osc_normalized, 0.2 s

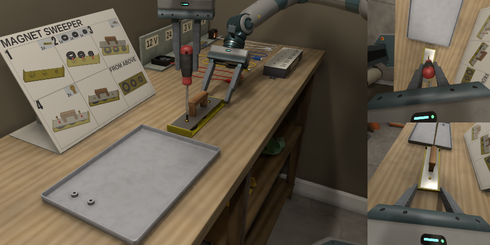R 569 -106 22, 13 69 -71, 98 -19 0, 75. L 601 76 181, -1 0 -100, 99 15 -1, 32. Camera 338 875 473, 28 -83 -48, -95 -32 0

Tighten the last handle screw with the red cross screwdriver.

[0.000, 0.000, 0.000, 0.000, 0.000, 0.000, -0.02, 0.003, -0.002, -0.022, 0.000, 0.000, 0.000, 0.99]
